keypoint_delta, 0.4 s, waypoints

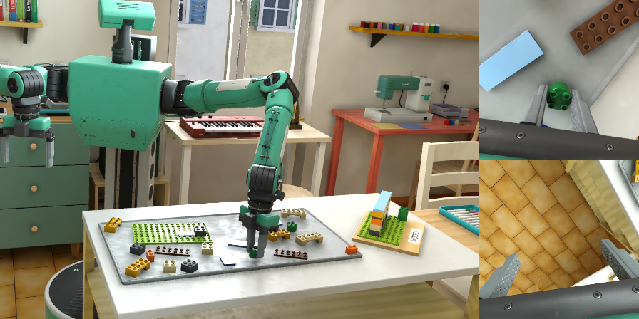R -528 515 1492, 0 100 0, 100 -1 -9, 110. L 108 703 1446, 0 100 0, 66 0 -75, 30. Base. Camera 1514, 3 29 96, 100 -9 0

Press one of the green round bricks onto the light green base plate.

R500500501 L443446521480501521522501478 B500500500
